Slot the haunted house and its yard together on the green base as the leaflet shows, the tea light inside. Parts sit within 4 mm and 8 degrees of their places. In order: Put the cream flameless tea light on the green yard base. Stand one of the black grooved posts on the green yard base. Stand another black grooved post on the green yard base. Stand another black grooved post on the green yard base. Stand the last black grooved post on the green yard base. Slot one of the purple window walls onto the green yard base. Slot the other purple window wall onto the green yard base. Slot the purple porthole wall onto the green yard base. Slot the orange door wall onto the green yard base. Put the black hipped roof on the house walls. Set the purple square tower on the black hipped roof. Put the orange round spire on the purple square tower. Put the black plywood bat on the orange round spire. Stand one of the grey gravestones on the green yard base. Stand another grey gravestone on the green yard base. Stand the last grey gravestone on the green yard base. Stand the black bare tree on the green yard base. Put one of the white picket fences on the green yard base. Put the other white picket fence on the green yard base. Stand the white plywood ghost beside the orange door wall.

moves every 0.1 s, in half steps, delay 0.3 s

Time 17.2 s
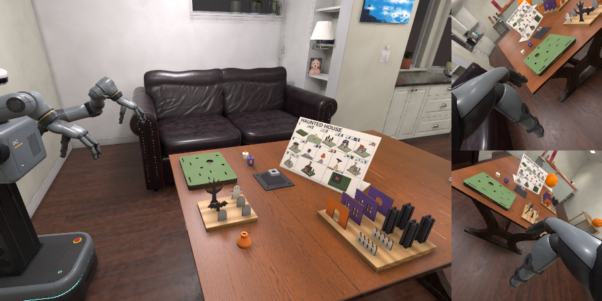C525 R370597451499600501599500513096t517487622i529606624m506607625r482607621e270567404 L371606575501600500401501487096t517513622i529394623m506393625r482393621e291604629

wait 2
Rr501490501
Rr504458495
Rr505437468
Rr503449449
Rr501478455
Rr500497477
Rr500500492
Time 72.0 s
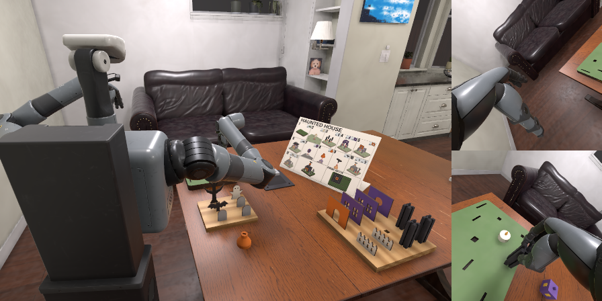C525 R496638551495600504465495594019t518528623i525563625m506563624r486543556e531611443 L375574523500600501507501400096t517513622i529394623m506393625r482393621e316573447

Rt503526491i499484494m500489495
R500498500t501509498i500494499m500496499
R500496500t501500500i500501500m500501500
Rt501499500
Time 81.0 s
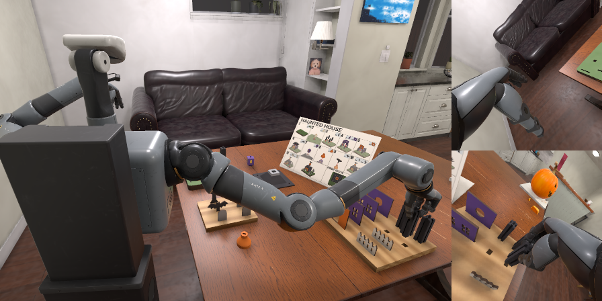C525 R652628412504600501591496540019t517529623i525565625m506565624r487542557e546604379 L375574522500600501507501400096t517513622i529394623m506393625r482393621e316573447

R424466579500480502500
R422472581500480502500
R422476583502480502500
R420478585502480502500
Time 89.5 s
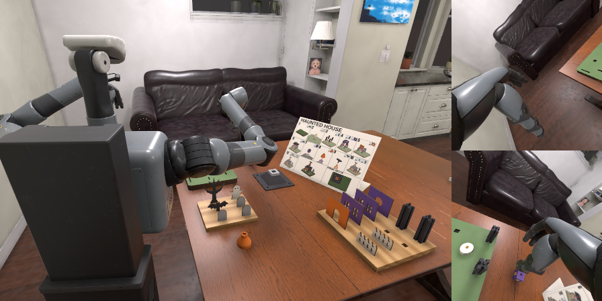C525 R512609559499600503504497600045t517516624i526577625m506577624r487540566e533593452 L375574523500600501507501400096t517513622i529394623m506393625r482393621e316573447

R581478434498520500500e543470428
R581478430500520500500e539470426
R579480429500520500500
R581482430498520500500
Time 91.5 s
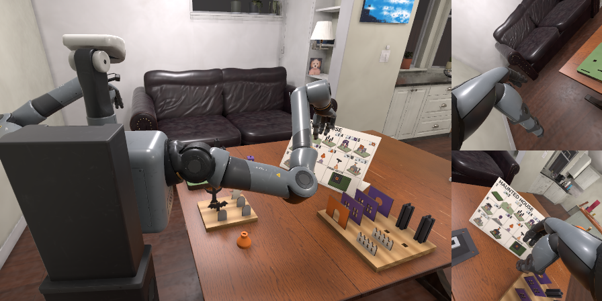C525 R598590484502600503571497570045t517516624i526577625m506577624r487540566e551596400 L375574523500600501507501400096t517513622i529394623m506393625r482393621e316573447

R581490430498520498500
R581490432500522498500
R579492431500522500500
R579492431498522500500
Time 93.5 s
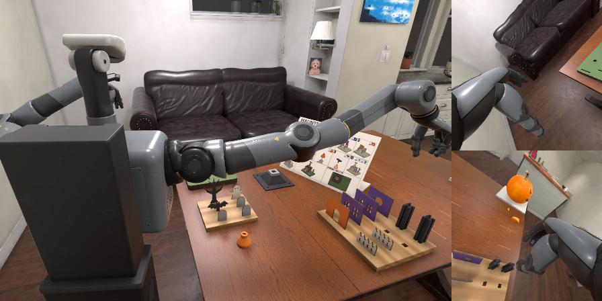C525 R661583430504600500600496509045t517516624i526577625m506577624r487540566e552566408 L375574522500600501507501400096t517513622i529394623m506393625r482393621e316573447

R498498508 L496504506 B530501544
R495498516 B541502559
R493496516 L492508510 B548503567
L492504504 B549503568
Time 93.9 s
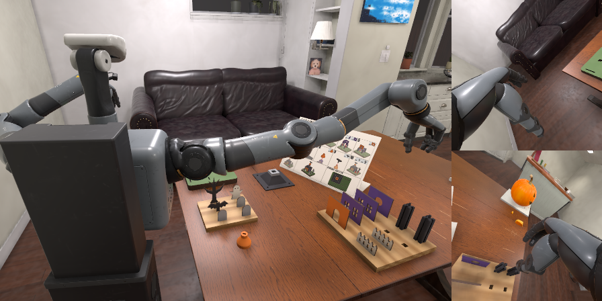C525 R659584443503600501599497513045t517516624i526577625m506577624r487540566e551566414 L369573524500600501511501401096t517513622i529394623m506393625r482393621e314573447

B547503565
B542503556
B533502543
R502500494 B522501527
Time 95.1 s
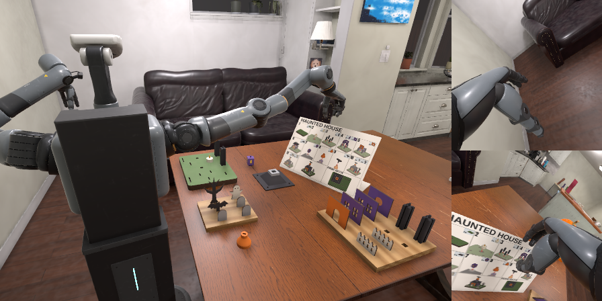C525 R626584533504600501591496541045t517516624i526577625m506577624r487540566e529566478 L325574526500600500539501408096t517513622i529394623m506393625r482393621e293573437

B436501490
B433501490
B432501491
B432501490
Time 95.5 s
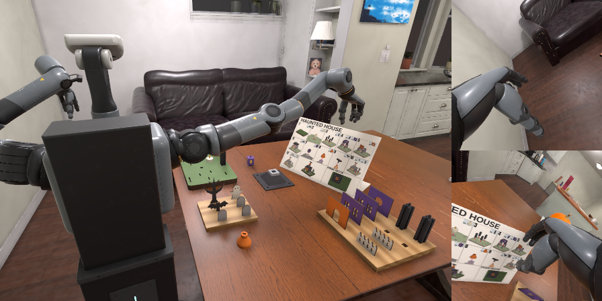C525 R637583507504600501592496540045t517516624i526577625m506577624r487540566e539565456 L336574507500600501538500407096t517513622i529394623m506393625r482393621e302573418

B435501491
B438501492
B442500492
B450500493
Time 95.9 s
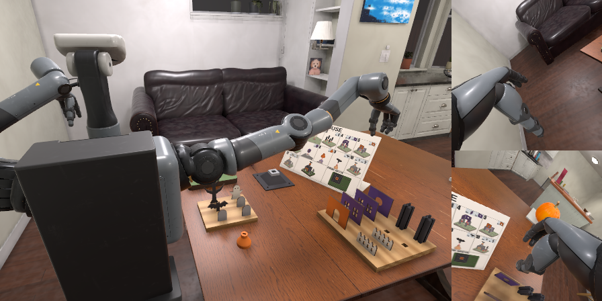C525 R651583473504600501593496537045t517516624i526577625m506577624r487540566e552565425 L350574482500600501535501406096t517513622i529394623m506393625r482393621e314573396

B459500494
B469500494
B478500496
B489500498
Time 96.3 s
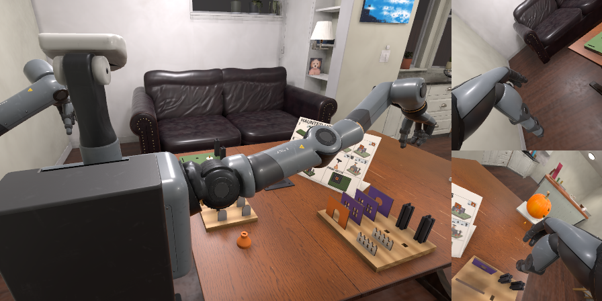C525 R662583446504600501594496535045t517516624i526577625m506577624r487540566e561565400 L361574461500600501533501405096t517513622i529394623m506393625r482393621e323573375

hold
hold
hold
hold
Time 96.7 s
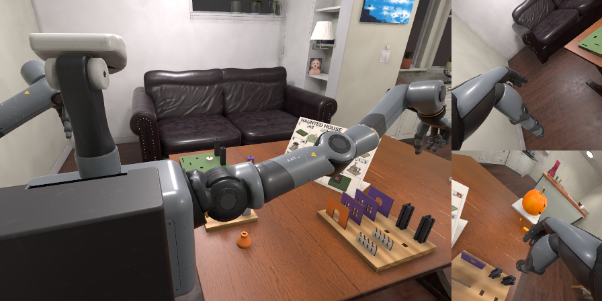C525 R666583437504600501594496534045t517516624i526577625m506577624r487540566e565565389 L365574455500600501532501405096t517513622i529394623m506393625r482393621e327573367

hold
hold
hold
hold
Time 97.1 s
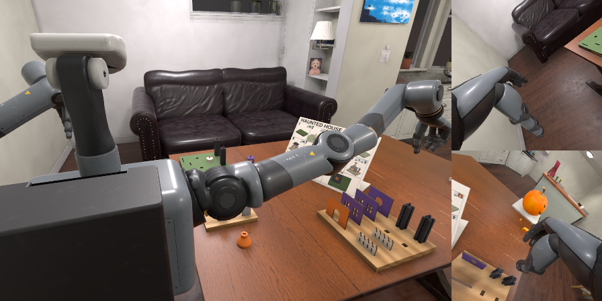C525 R665583437504600501594496534045t517516624i526577625m506577624r487540566e565565389 L365574456500600501532501405096t517513622i529394623m506393625r482393621e327573367

L500500500
hold
R500508498t500499500i500501500m500501500
R500518496
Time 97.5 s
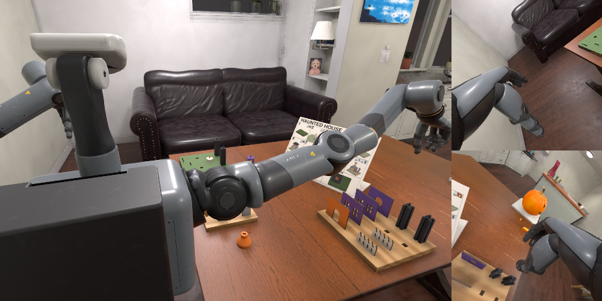C525 R665583437504600501594496534045t517516624i526577625m506577624r487540566e565565389 L365574456500600501532501405096t517513622i529394623m506393625r482393621e327573367

R502534490
R503550486
R503566486
R503582486
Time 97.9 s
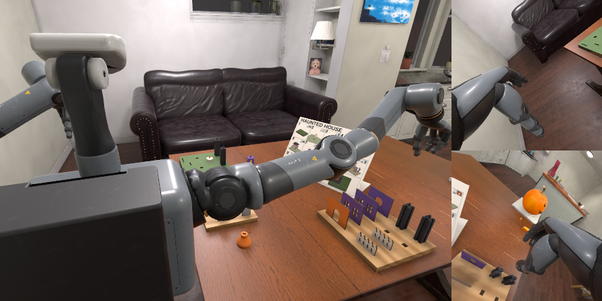C525 R665586436504600501594496534046t517515624i526578625m506578624r487540566e566568387 L365574456500600501532501405096t517513622i529394623m506393625r482393621e327573367

R503592488500502500500
R500596490
R500592496
R500584500
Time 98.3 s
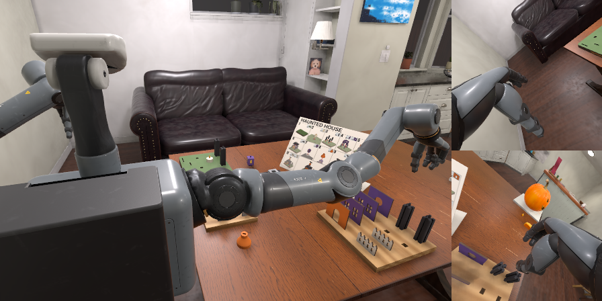C525 R666601433504600501594496533046t517515624i526578625m506578624r487540566e569581381 L365574456500600501532501405096t517513622i529394623m506393625r482393621e327573367

R500572504
R500562504
R500550506
R500538506
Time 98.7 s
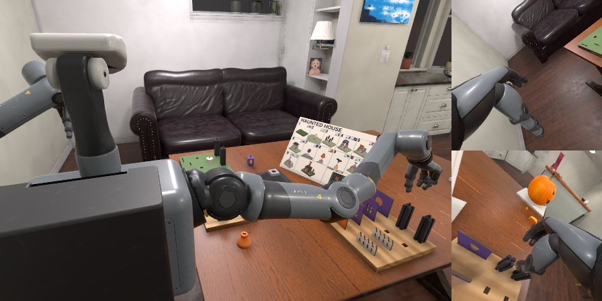C525 R666620432504600501594496533046t517515624i526578625m506578624r487540566e568593377 L365574456500600501532501405096t517513622i529394623m506393625r482393621e327573367

R500522504
R500510500
R500502500
hold
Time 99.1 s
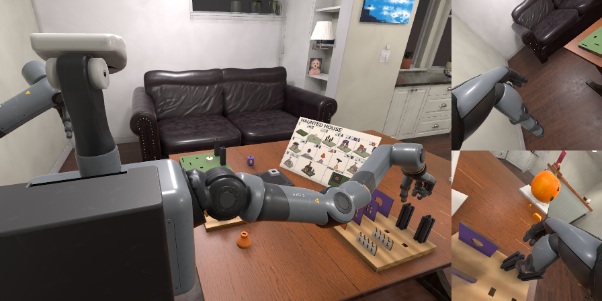C525 R666630434504600500594496533046t517515624i526578625m506578624r487540566e567598378 L365574456500600501532501405096t517513622i529394623m506393625r482393621e327573367

hold
hold
R500500500500498498500
hold
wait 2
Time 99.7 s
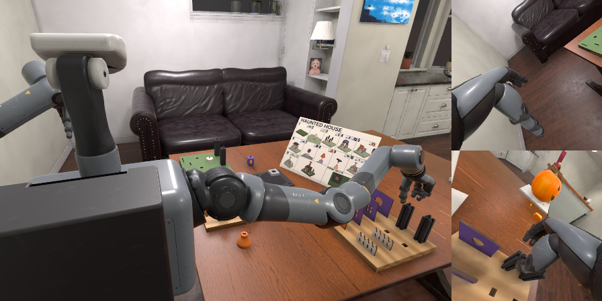C525 R666631434504600501594496533046t517515624i526578625m506578624r487540566e567598378 L365574456500600501532501405096t517513622i529394623m506393625r482393621e327573367

Rt500501500i500499500
R498506492
R497516486500500502500t501511498i500495499m500496499r500500499
R499526488t500502500i500498500m500498500r500500501
R500534494t500505500i500497500m500497500r500499500
R500538500t501515497i499491499m500492499r500500498e498508494
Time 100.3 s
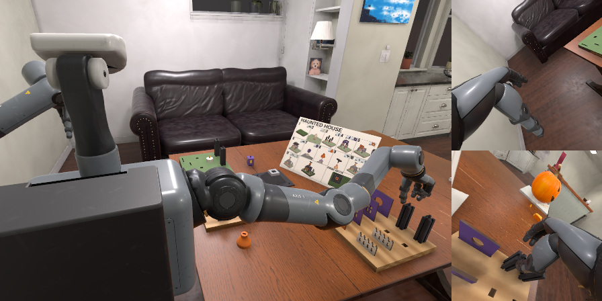C525 R666631433505600501594495534045t517516624i526577625m506578624r487540566e566599377 L365574456500600501532501405096t517513622i529394623m506393625r482393621e327573367

R500536500t500502500i500499500m500499500r500501500e498508496
R500520500t500495501m500501501r500500501
R498506500t499489502i500505501m500503501
Rt500494500i500502500
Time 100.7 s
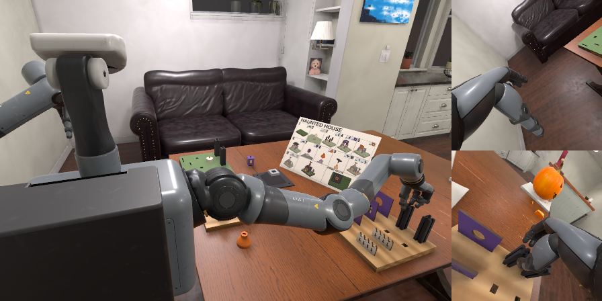C525 R666638432504600501594496533031t517525623i526572624m506573624r487540566e566602375 L365574456500600501532501405096t517513622i529394623m506393625r482393621e327573367

Rt500498500
Rt500505500i500497500m500497500
Ri500496500m500495500
R500500500t500505500i500495500m500495500
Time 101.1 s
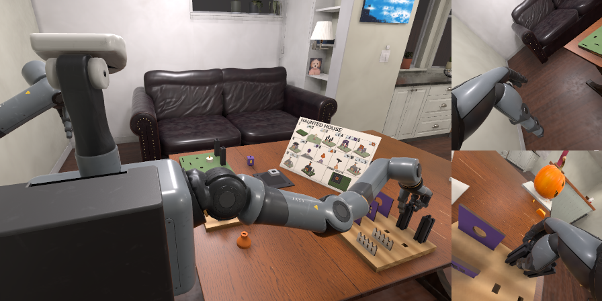C525 R666641431504600501594496533038t517519624i526574625m506574625r487540567e566603375 L365574456500600501532501405096t517513622i529394623m506393625r482393621e327573367

Rt500505500i500495500m500495500
Rt500504500i500495500m500495500
Rt500504500i500495500m500495500
Rt500499500i500495500m500499500
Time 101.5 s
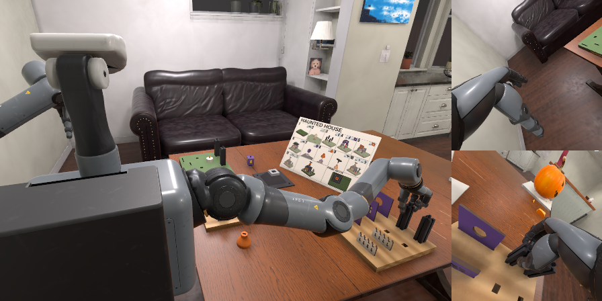C525 R666641432504600501594496533029t517524624i526570625m506570625r487540567e566603375 L365574456500600501532501405096t517513622i529394623m506393625r482393621e327573367

Rt501513496i500495498m500494497r500500499
Rt503527490i499489496m500489495r500500497
Rt505537484i499484494m500484493
Ri499483494m500484493r500500497
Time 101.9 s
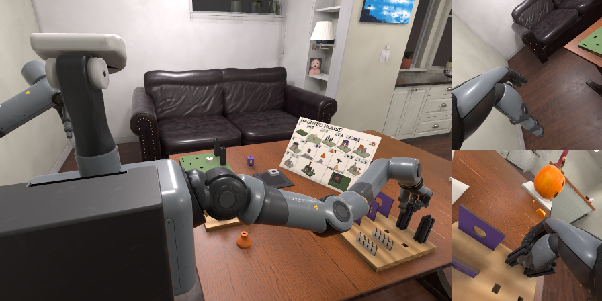C525 R666641432504600501594496533023t517526624i525565625m506566625r487540567e566603375 L365574456500600501532501405096t517513622i529394623m506393625r482393621e327573367

Rt504534486i499482494m500483493r500500497
Rt504533486r500500497
Rr500500497
hold
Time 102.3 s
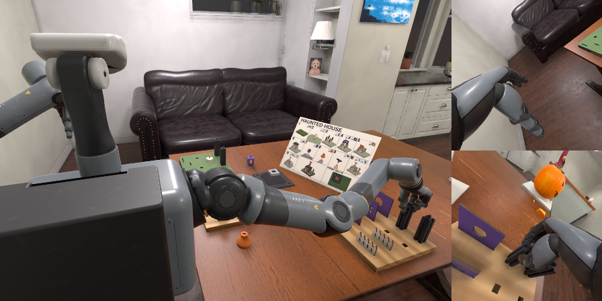C525 R666641432504600501594496533019t517530623i525566624m506565624r487540564e566603375 L365574456500600501532501405096t517513622i529394623m506393625r482393621e327573367

R500496500r500500497
R500484500
R500468500
R500450500r500501499
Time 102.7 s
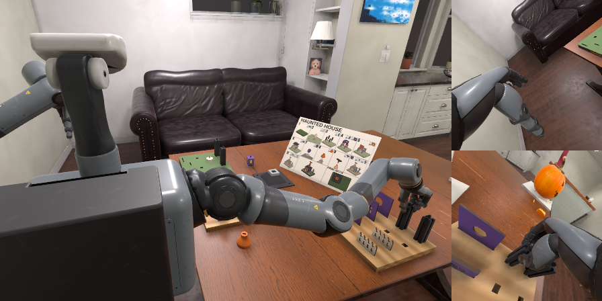C525 R666641432504600501594496533019t517529623i525565624m506565624r487540560e566603375 L365574456500600501532501405096t517513622i529394623m506393625r482393621e327573367

R500434500
R500414500
R496404500r500501499
R482418509500490500500
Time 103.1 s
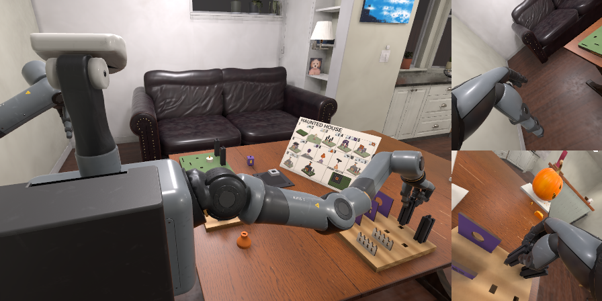C525 R666633432504600501594496533019t517529623i525565624m506565624r487541558e566601375 L365574456500600501532501405096t517513622i529394623m506393625r482393621e327573367

R461442520500480500500
R436468537500474500500
R418486550500474500500
R405496558500474500500e493536484
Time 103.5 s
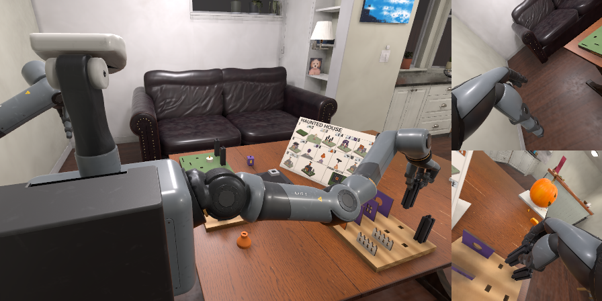C525 R663615433504600501592496538019t517529623i525565624m506565624r487542557e568594375 L365574456500600501532501405096t517513622i529394623m506393625r482393621e327573367

R401498560500476502500e490532490
R401500560500478502500e490528498
R403500560500478502500e492520500
R403502558500478502500
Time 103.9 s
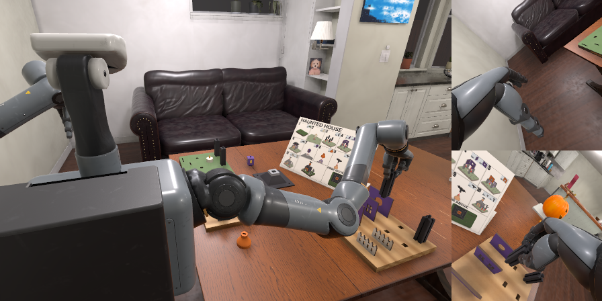C525 R646612444505600502583495555019t517529623i525565624m506565624r487542557e567601371 L365574456500600501532501405096t517513622i529394623m506393625r482393621e327573367

R402504554500478502500
R402502554500480502500
R402502554500480502500
R404502554500480502500
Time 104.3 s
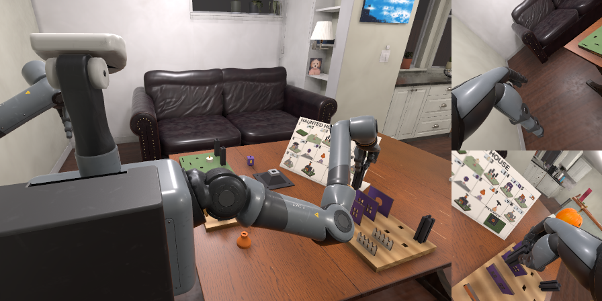C525 R625612456504600502574496567019t517529623i525565624m506565624r487542557e565606370 L365574456500600501532501405096t517513622i529394623m506393625r482393621e327573367

R404504552500482502500
R404502552500482502500
R404502552500480502500
R406502552502480500500e497496522
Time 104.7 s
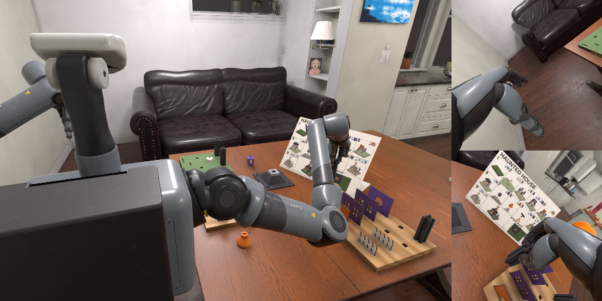C525 R604613468503600502563496577019t517529623i525565624m506565624r487542557e563609373 L365574456500600501532501405096t517513622i529394623m506393625r482393621e327573367

R404504552502482500500
R406504550500482502500
R404502552500482502500
R406504552500482500500
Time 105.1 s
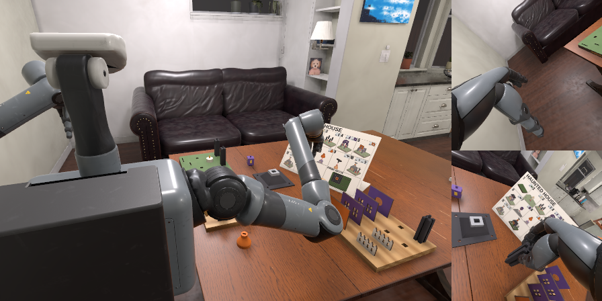C525 R584613479503600503552496586019t517529623i525565624m506565624r487542557e562609378 L365574456500600501532501405096t517513622i529394623m506393625r482393621e327573367

R406504552502482500500
R406504552502482502500
R406506550500482502500
R404506552500480500500
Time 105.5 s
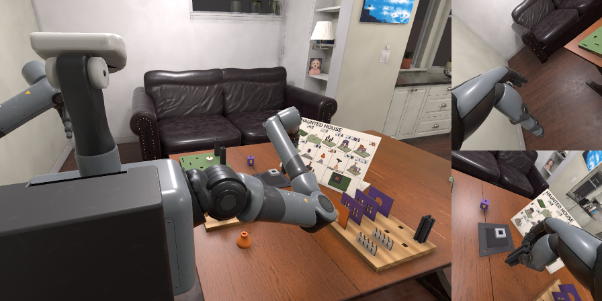C525 R563615491503600503540497592019t517529623i525565624m506565624r487542557e561608386 L365574456500600501532501405096t517513622i529394623m506393625r482393621e327573367

R406506552502482500500
R404506552502482502500
R406506550500480502500
R404508552500480500500
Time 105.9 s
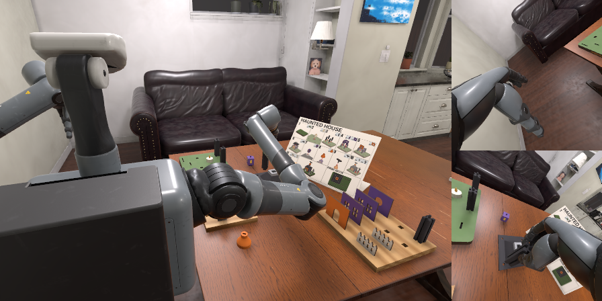C525 R542616502502600503527497596019t517529623i525565624m506565624r487542557e557606396 L365574456500600501532501405096t517513622i529394623m506393625r482393621e327573367

R406508552502482500500
R404510552502482502500
R404510552502480502500
R406510552502480500500
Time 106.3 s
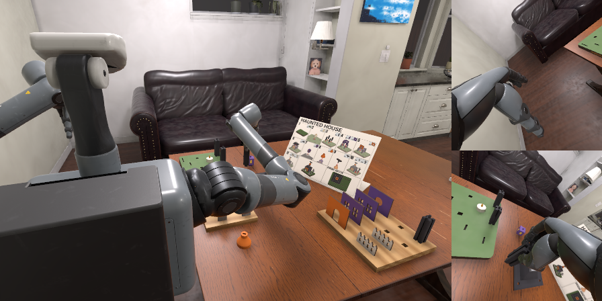C525 R522618513501600503513497599019t517529623i525565624m506565624r487542557e550604408 L365574456500600501532501405096t517513622i529394623m506393625r482393621e327573367

R406512552502480500500
R406514550502478500500
R404516550502478500500
R408518550500478502500
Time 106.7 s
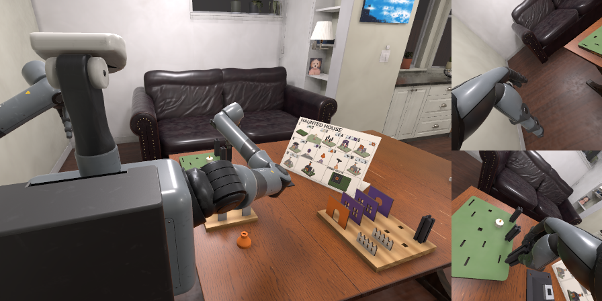C525 R501620525501600503499497600019t517529623i525565624m506565624r487542557e538604420 L365574456500600501532501405096t517513622i529394623m506393625r482393621e327573367

R412520548500478502500
R420522542502478500500
R434524535502478500500
R455530526502480500500
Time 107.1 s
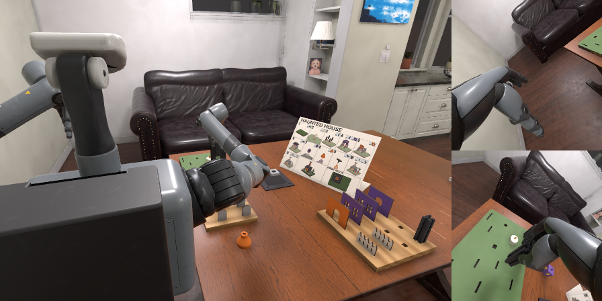C525 R481624536500600502482497598019t517529623i525565624m506565624r487542557e523602431 L365574456500600501532501405096t517513622i529394623m506393625r482393621e327573367

R471536515502482502500
R488536505
R498528502
R500516500500500500500
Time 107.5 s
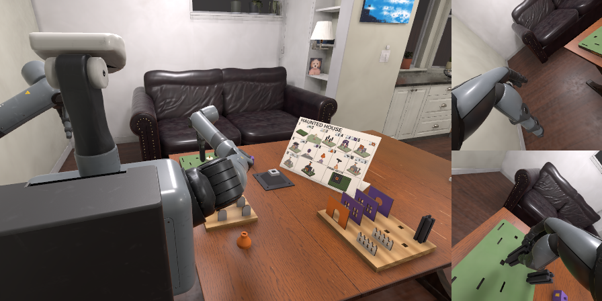C525 R468629543499600503467497594019t517529623i525565624m506564624r487542557e510598436 L365574456500600501532501405096t517513622i529394623m506393625r482393621e327573367

hold
Ri499481494r500501500
hold
hold
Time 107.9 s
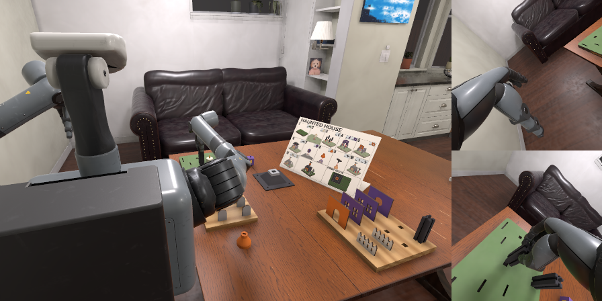C525 R467634543499600503464497593019t517529623i525565624m506564624r487542557e508600436 L365574456500600501532501405096t517513622i529394623m506393625r482393621e327573367

R502502498
R502504494
R502504492
R500504494
